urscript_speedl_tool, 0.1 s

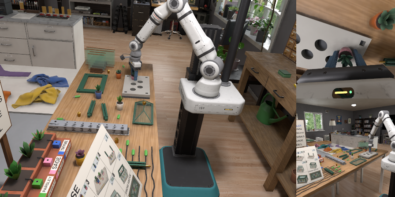R -41 688 1468, -1 100 0, -40 0 92, 47. Base. Camera 733, 4 50 86, 100 -8 0

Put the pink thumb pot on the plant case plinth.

speedl(in_tool([0.000, 0.000, 0.000, 0.00, 0.00, 0.00]), a=5)
rq_move(141)
set_base([0.000, 0.000, 0.00])
